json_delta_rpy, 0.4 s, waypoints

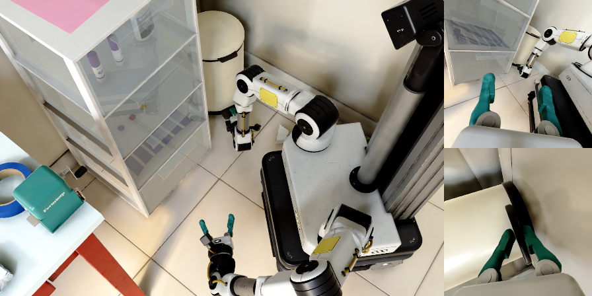R 276 -522 42, 8 -96 -28, -3 28 -96, 10. L 399 70 348, -1 -98 -17, -99 -2 14, 72. Camera 398 540 1559, -3 -51 -86, -99 12 -4

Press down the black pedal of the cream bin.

{"right": {"position": {"x": -11.4, "y": 66.3, "z": 0.8}, "rotation": {"roll": 0.7, "pitch": 0.0, "yaw": -7.3}, "grip": 0.00}, "left": {"rotation": {"roll": -0.1, "pitch": -0.1, "yaw": 0.0}}}
